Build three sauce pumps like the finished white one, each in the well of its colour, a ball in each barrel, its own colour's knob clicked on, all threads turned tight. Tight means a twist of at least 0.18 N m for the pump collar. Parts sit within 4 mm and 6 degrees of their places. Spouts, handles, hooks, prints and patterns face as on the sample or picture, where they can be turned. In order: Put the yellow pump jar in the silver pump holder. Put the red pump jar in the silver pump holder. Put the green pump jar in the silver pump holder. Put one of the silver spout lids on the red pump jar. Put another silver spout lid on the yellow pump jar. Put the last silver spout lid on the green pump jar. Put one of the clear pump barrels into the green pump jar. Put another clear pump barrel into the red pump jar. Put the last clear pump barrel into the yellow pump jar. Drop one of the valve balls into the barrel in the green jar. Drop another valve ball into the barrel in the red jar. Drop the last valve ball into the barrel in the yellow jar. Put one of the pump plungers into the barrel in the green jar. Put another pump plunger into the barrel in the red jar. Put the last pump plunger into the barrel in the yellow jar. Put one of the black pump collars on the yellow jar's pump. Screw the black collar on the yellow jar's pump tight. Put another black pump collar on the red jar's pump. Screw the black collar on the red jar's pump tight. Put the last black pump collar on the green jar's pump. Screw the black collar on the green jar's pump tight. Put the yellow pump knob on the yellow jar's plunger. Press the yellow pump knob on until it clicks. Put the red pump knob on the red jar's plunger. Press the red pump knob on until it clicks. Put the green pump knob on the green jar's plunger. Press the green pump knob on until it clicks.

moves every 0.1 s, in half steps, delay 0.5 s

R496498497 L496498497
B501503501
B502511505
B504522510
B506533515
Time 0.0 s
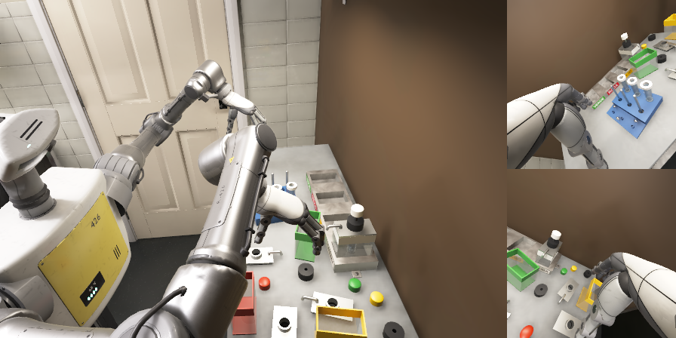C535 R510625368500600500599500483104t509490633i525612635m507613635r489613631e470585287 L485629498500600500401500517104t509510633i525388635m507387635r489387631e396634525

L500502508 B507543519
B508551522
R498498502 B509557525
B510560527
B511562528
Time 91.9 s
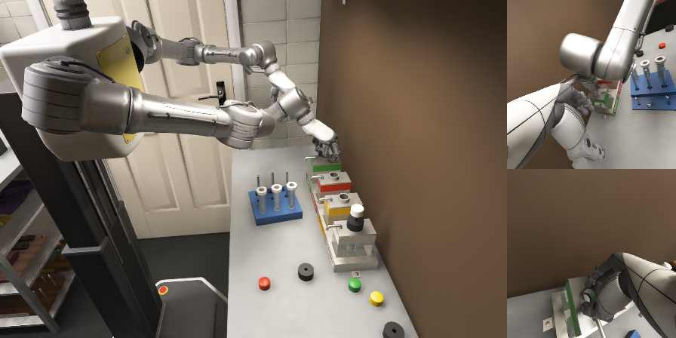C535 R557653492511599511575499434028t515527634i526571637m506572636r489547560e485586428 L522626529500600500427500569070t512492634i525406636m507406636r488406632e426579587

Rt499495500m501506500
Rt500498500r500499506
R496484496500496500500r500499506e512482496
R496458496500490500500r500499505e537460477
R496442494500480500500r500499504e553442458
R492442490498470502500r500499502e554438446
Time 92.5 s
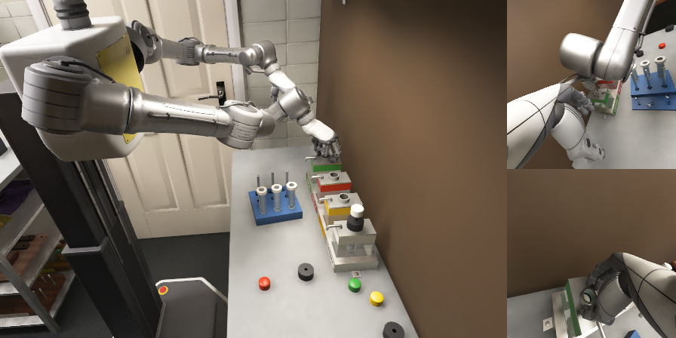C535 R556653492511599511575499434042t514521634i526579636m506579635r489545564e485586428 L522626529500600500427500569070t512492634i525406636m507406636r488406632e426579587

R489450482496462504500e550438438
R483454477496458504500e544450433
R477462473496458504500e534464427
R471470469498458504500e528474425
R469478465498458502500e522480423
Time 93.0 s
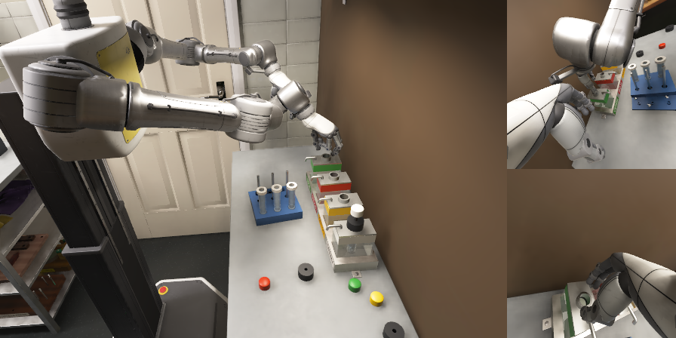C535 R556644491510599511583498445043t514521634i526580636m507580636r489544571e494576419 L522626529500600500427500569070t512492634i525406636m507406636r488406632e426579587

R467486463498458502500e518488429
R465494461496458502500e510500426
R465500461496460502500e506500430
R465504461496460502500
R465508463496458502500
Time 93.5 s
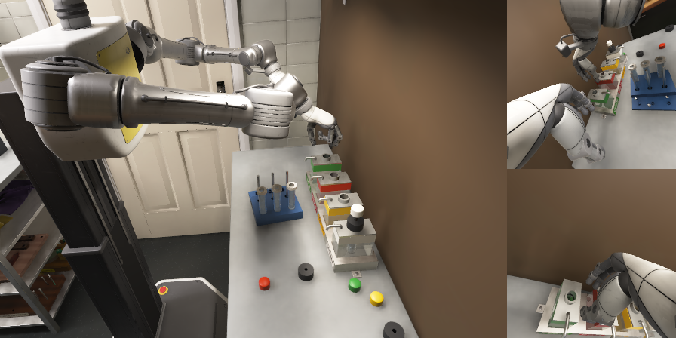C535 R550635485504599511598499478043t514521634i526580636m507580636r489543571e503566399 L522626529500600500427500569070t512492634i525406636m507406636r488406632e426579587

R465510463498458500500
R465510463498460500500
R467512463498460500500e500486448
R467512465496458500500e499482454
R467512465496458500500
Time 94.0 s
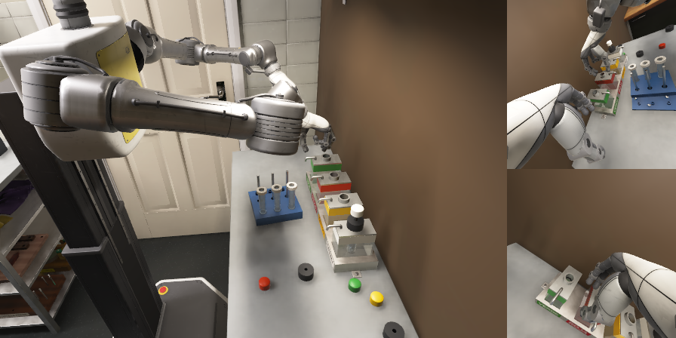C535 R542636476500600507599499515043t514521634i526580636m507580636r489543571e505565381 L522626529500600500427500569070t512492634i525406636m507406636r488406632e426579587

R467512465498460500500
R467514463498460500500
R467516463498460500500
R467516465498460500500
R467518465498458498500e495480468
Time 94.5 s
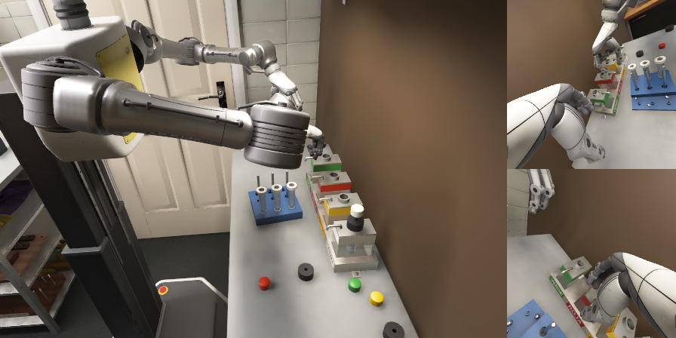C535 R533639467499600504587499550043t514521634i526580636m507580636r489543571e505562367 L522626529500600500427500569070t512492634i525406636m507406636r488406632e426579587

R469520467498460498500
R473524469498464498500
R479522479498474500500
R488512488500486500500
hold
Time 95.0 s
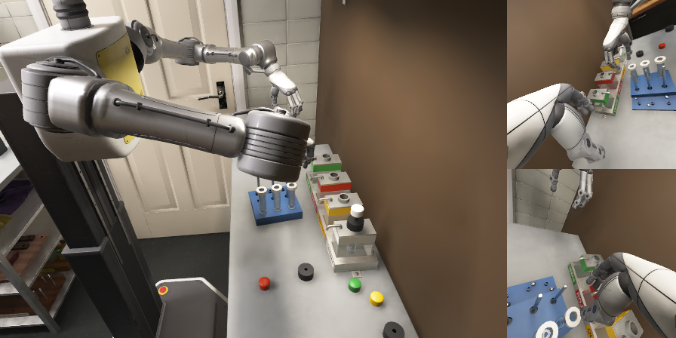C535 R525644458499600501563499577043t514521634i526580636m507580636r489543571e503560355 L522626529500600500427500569070t512492634i525406636m507406636r488406632e426579587

hold
hold
hold
hold
R500500498
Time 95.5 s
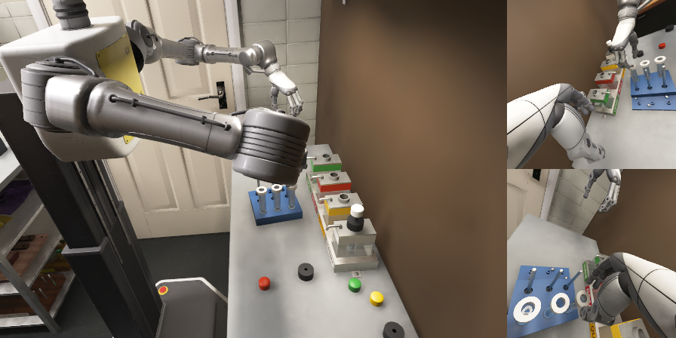C535 R521648454500600500547500588043t514521634i526580636m507580636r489543571e502558352 L522626529500600500427500569070t512492634i525406636m507406636r488406632e426579587

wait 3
Re498512500
R498498500e486546486
Re475576475
Re467592475
Re461598479
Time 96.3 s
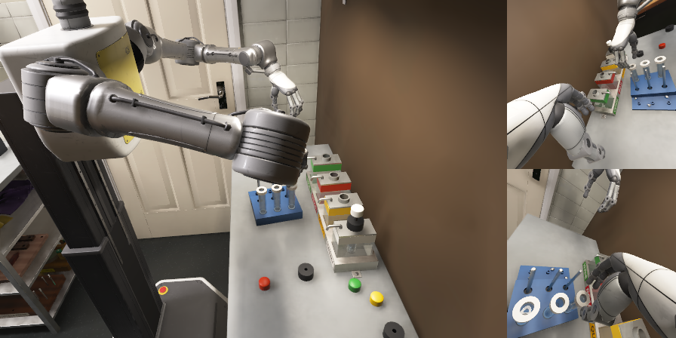C535 R522648454500600500547500588043t514521634i526580636m507580636r489543571e502558352 L522626529500600500427500569070t512492634i525406636m507406636r488406632e426579587

R496498498e454604489
Re450606496
Re444608506
Re439608518
Re435606530
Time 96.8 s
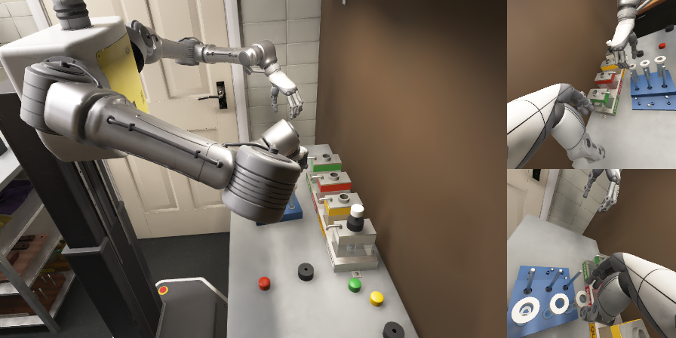C535 R522648454500600500547500588043t514521634i526580636m507580636r489543571e496576347 L522626529500600500427500569070t512492634i525406636m507406636r488406632e426579587

Re439596538
Re461558529
R498498498
hold
hold
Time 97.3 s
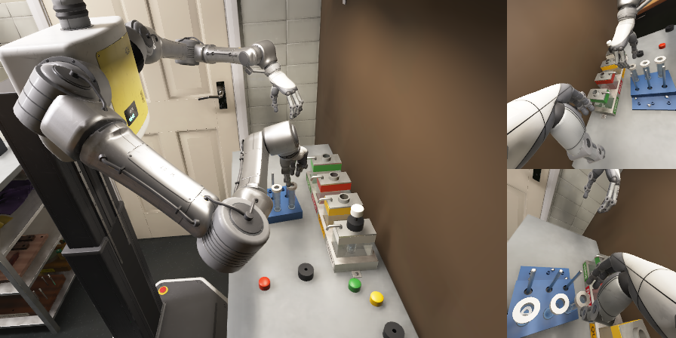C535 R521648454499600501547500588043t514521634i526580636m507580636r489543571e481603348 L522626529500600500427500569070t512492634i525406636m507406636r488406632e426579587

hold
R498514498
R498528498t500501500i500497500m500498500
R496534500498500500500t501505500i500494500m500494500
R498528498i500494500
R498518498500500498500t501504500i500494500m500494500
